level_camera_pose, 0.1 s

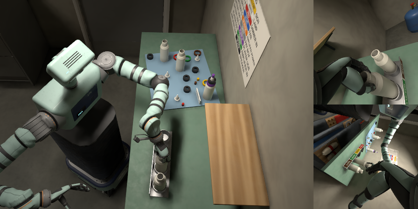R -306 1059 239, 76 53 -37, 44 0 90, 81, tips 13 -10 103, 18 89 104, 3 90 105. L 27 1120 448, 0 100 0, -65 0 76, 25, tips 12 -19 104, 21 -55 105, 4 -58 105. Base. Camera 1306, 0 83 55, 100 0 0
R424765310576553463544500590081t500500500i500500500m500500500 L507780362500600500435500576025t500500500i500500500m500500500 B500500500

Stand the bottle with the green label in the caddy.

L507781362500600500435500576011t502474491i498513495m500514495
